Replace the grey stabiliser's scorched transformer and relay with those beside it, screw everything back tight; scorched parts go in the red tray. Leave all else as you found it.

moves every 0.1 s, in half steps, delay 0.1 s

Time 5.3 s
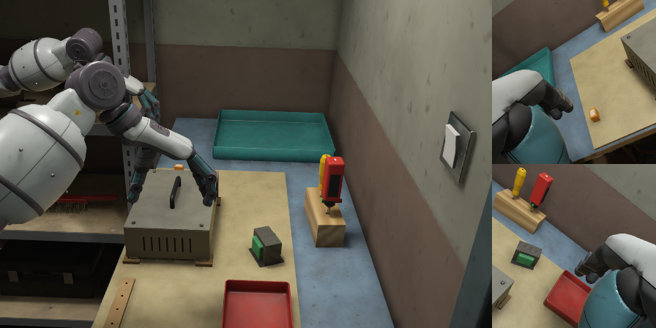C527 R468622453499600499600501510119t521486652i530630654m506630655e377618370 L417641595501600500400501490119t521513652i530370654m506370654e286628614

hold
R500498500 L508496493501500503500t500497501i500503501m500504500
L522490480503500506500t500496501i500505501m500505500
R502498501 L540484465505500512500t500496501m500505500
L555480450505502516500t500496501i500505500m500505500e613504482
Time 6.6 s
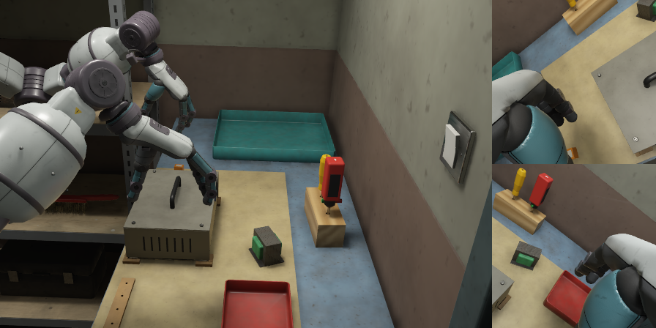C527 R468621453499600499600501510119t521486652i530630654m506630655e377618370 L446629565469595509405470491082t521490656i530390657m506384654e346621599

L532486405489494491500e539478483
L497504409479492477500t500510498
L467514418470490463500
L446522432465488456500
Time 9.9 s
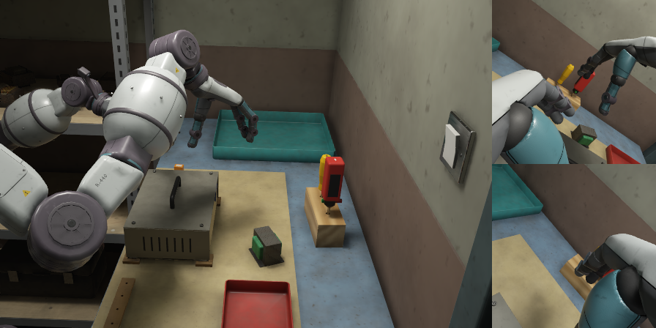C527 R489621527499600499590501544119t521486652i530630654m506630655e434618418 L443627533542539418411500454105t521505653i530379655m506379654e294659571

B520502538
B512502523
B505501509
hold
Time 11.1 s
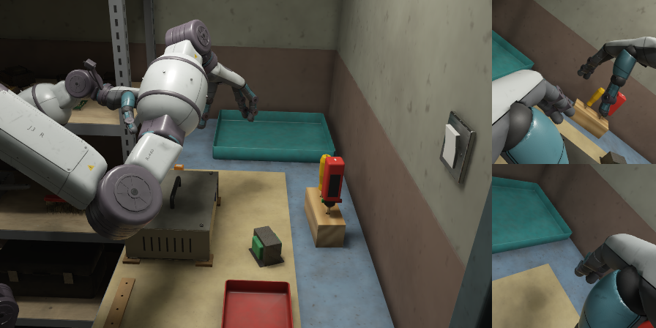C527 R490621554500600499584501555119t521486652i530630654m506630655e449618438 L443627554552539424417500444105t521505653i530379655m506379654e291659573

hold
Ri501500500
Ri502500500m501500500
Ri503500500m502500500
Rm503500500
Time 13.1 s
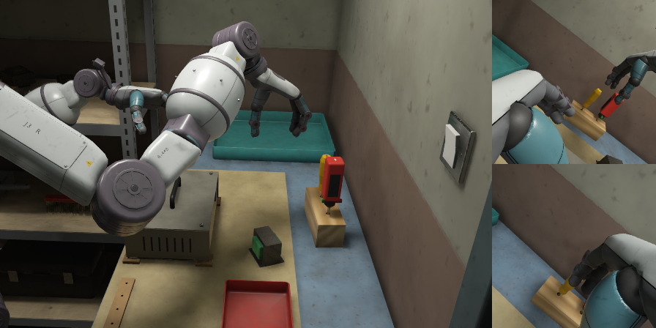C527 R527619531499600500598501520081t522504654i533605655m509605654e453611432 L450625552551539423417500444105t521505653i530379655m506379654e298659573

R609500435499516497500t500512500i500492500m500491499e516472493
R603504438t500502500i500499500m500499500e516474488
R581510449t500504500e510480490
R556514465t499500500e504490493
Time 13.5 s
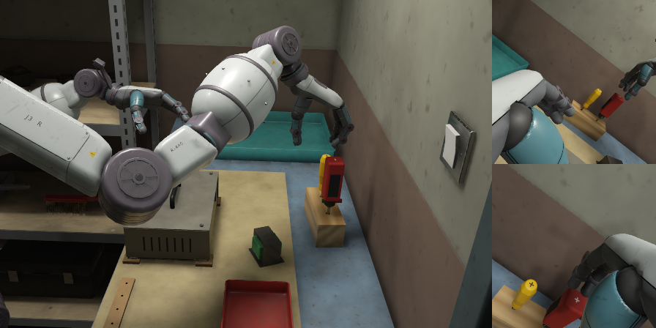C527 R547619518499600500600501506070t522511654i533600655m509601654e456605431 L450625552551539423417500444105t521505653i530379655m506379654e298659573

R532516483t500501500e500498496
R512524495
R503516499
R500502500
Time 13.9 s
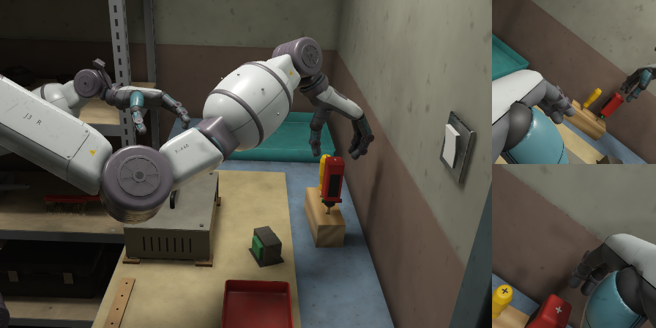C527 R558623512499600500600501506070t521513653i533603655m509603654e457604430 L450626552551539423417500444105t521505653i530379655m506379654e298659573

hold
hold
hold
R502502501
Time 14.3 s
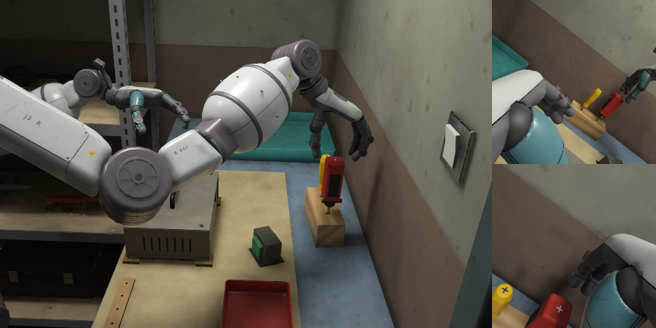C527 R558624512500600500600500506070t521513653i533603655m509603654e457605430 L450626552551539423417500444105t521505653i530379655m506379654e298659573

R502512508
R505526516
R504548514
R502566508
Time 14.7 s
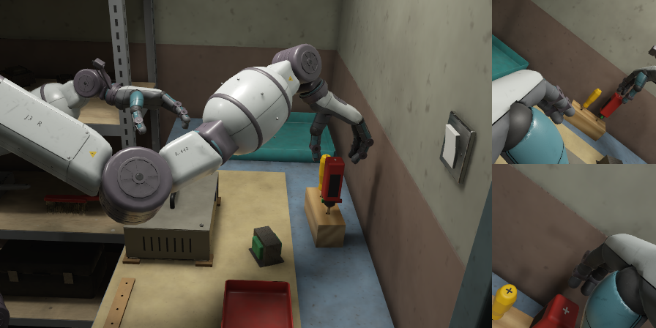C527 R559628514500600500600500506070t521513653i533603655m509603654e456605431 L450625552551539423417500444105t521505653i530379655m506379654e298659573

R501574503
R502572501
R500562500
R499550502
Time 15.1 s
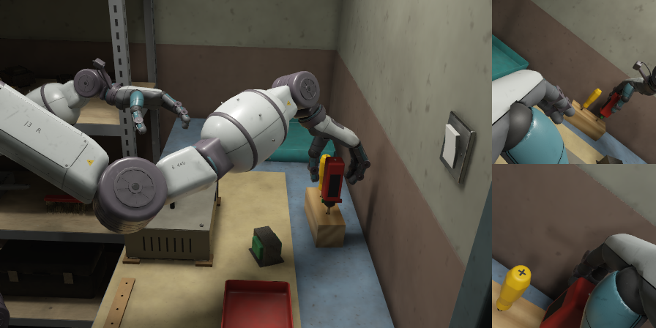C527 R559643514500600500600500506070t521513653i533603655m509603654e453611432 L450625552551539423417500444105t521505653i530379655m506379654e298659573

R500538500
R498528499
R500514500
hold
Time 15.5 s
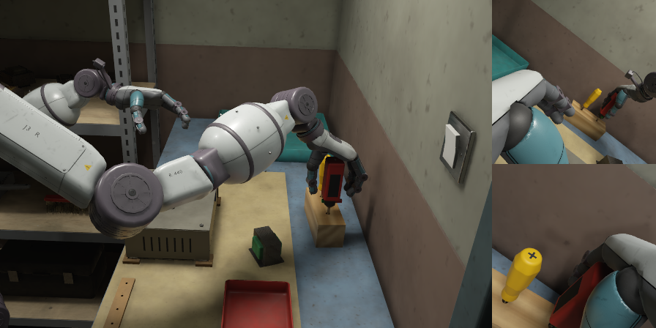C527 R559651514500600500600500506070t521513653i533603655m509603654e451614433 L450625552551539423417500444105t521505653i530379655m506379654e298659573

hold
Rt500502500i500498500m500498500
Rt500505500i500495500m500495500
hold
Rt500504500i500495500m500495500
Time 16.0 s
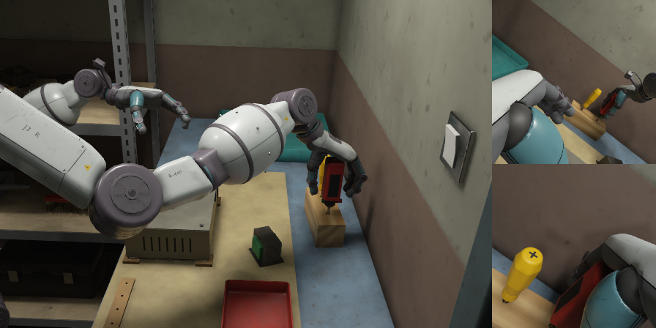C527 R559651514500600500600500506067t522514653i533601655m509602655e451614433 L450626552551539423417500444105t521505653i530379655m506379654e298659573

Rt500504500i500495500m500495500
Rt500504500i500495500m500495500
Rt500504500i500495500m500495500
Rt500504500i500495500m500495500
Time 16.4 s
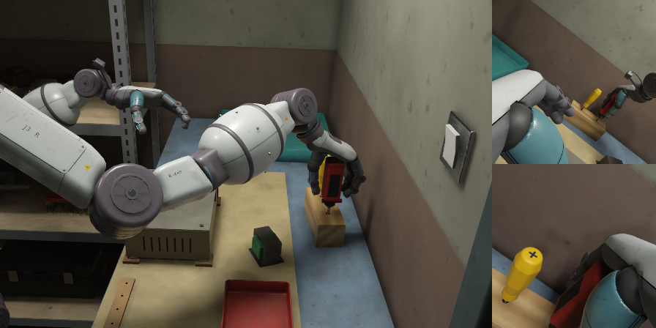C527 R559651514500600500600500506054t522520653i533594655m509594655e451614433 L450626552551539423417500444105t521505653i530379655m506379654e298659573

Rt500504500i500495500m500495500
Rt500504500i500495500m500495500
Rt500504500i500495500m500495500
Rt500505500i500495500m500495500
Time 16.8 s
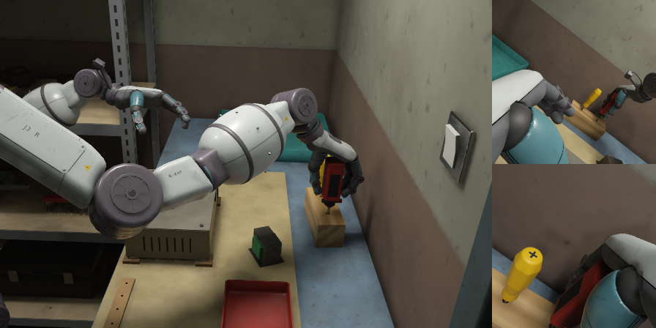C527 R559651514500600500600500506043t522525653i533588655m509588655e451614433 L450626552551539423417500444105t521505653i530379655m506379654e298659573

Rt500505500i500495500m500495500
Rt500501500i500499500m501500500
Rt500513497i499494498m500495498
Rt502527493i499488496m500489495
R500498500t503536489i498483495m499484494
R500486500m499484494e506490494
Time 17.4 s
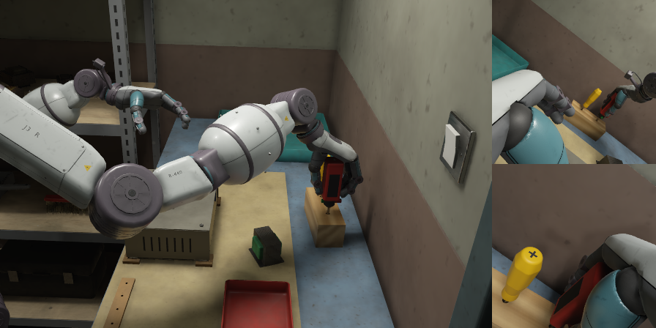C527 R559651514500600500600500506037t522528653i534585654m509585654e451614433 L450626552551539423417500444105t521505653i530379655m506379654e298659573

R500472500i498482495m499483494
R501456498
R497446501
R499432502
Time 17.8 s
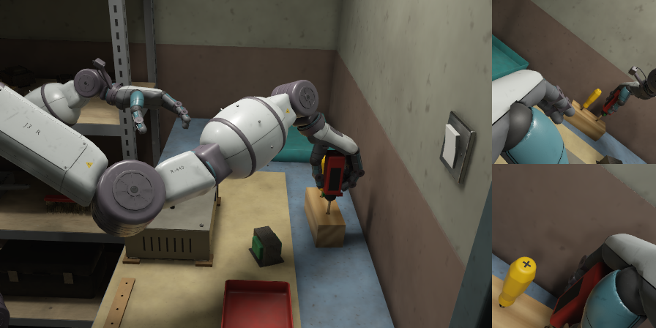C527 R559645514500600500600500506036t522529653i534585654m509585654e452612432 L450625552551539423417500444105t521505653i530379655m506379654e298659573

R500424500
R500432500
R498452499
R500478500
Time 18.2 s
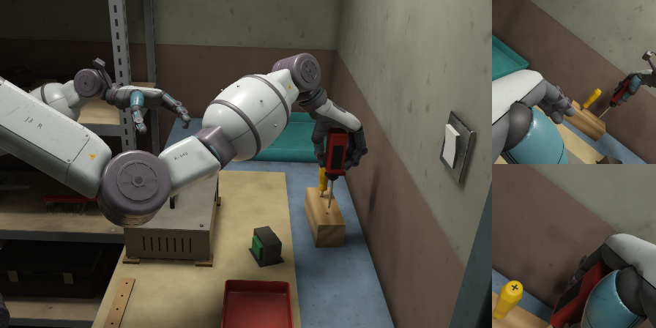C527 R559630514500600500600500506036t522529653i534585654m509585654e455607432 L450625552551539423417500444105t521505653i530379655m506379654e298659573

hold
R500498500
hold
R496496500
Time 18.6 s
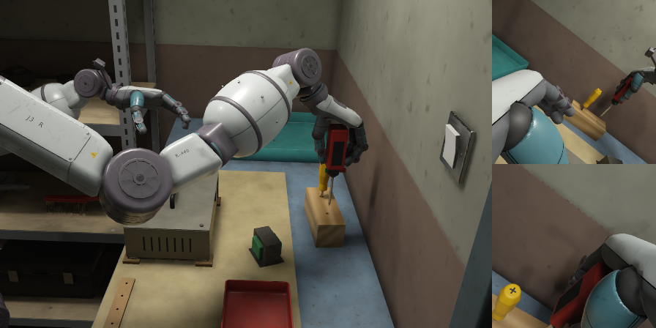C527 R559629514500600500600500506036t522529653i534585654m509585654e456606433 L450626552551539423417500444105t521505653i530379655m506379654e298659573

R482492499
R462486498
R435478494e488510464
R412470495e484512455
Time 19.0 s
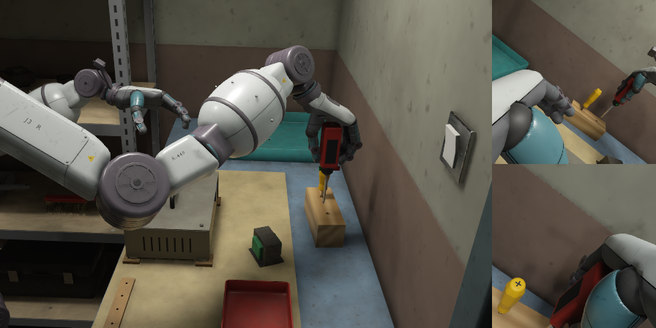C527 R554627514501600500600500506036t522529653i534585654m509585654e455607430 L450626552551539423417500444105t521505653i530379655m506379654e298659573

R391468499501498503500e480516457
R379470504501496503500e478518461
R374476513499486502500e477518462
R375482520499478502500e480516466
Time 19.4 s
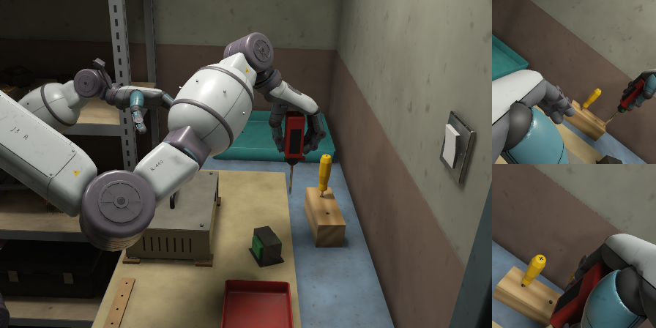C527 R530621514501600500600499509036t522529653i534585654m509585654e451611421 L450625552551539423417500445105t521505653i530379655m506379654e298659573

R374486526499474502500e482514474
R373490531498472504500e484514484
R374490533500472504500e484514491
R376490534501472503500t504535489e486516497
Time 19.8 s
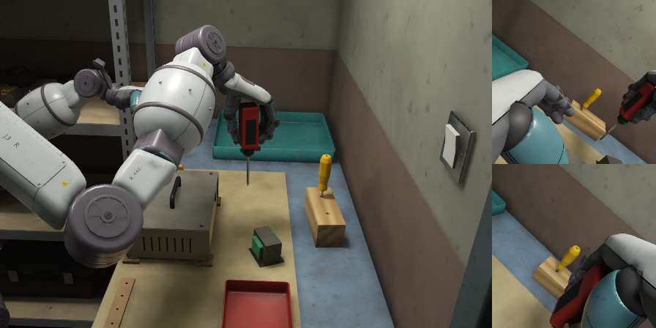C527 R503618520501600500596499528036t522529653i534585654m509585654e446615414 L450625552551539423417500444105t521505653i530379655m506379654e298659573

R374492533499474502500e489516503
R374492533499474502500e492516510
R382490536501474503500
R395492538500476504500
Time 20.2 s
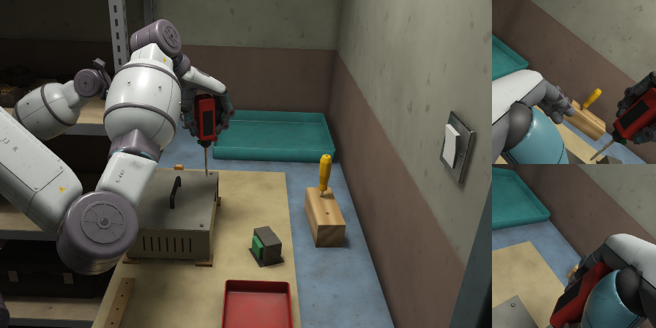C527 R476617527502600500589498546036t522529653i534585654m509585654e443618414 L450625552551539423417500444105t521505653i530379655m506379654e298659573

R416494545499484502500
R438496550499492502500
R452498558
R463498559
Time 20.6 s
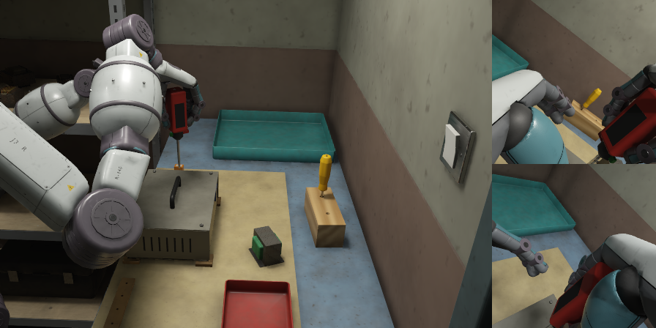C527 R459616537501600500584499555036t522529653i534585654m509585654e443622423 L450626552551539423417500444105t521505653i530379655m506379654e298659573

R471498553
R480496544
R489498533
R495498525
